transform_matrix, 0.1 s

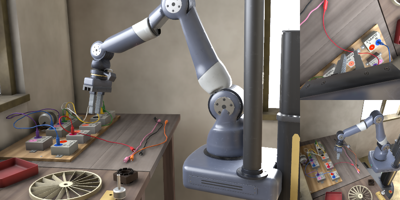R 547 88 139, 10 19 -98, 7 98 20, 24. Base. Camera -314 1203 458, 48 -86 -20, -88 -48 -4
matrix: -0.993 0.071 0.099 0.547 0.089 0.977 0.192 0.088 -0.084 0.200 -0.976 0.139; gripper: 0.024
base: 0.000 0.000 0.000

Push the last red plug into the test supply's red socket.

matrix: -0.986 0.168 -0.023 0.529 0.158 0.962 0.224 0.083 0.060 0.217 -0.974 0.135
